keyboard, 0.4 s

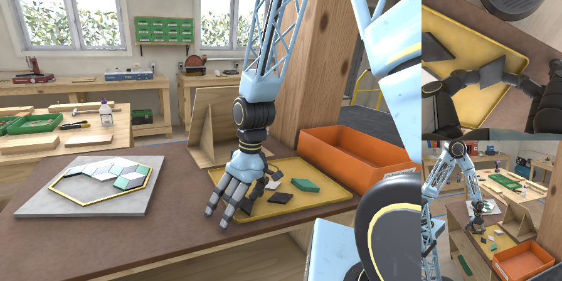R 104 432 542, 0 100 0, -78 0 -63, 38, tips 0 -33 158, 30 113 166, 0 29 160, -30 114 165. Base. Camera 1329, 0 39 92, 100 -1 0

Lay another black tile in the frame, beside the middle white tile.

> a40 r24 w7 e3 x15 index 0 -2 1 ring 0 -2 2
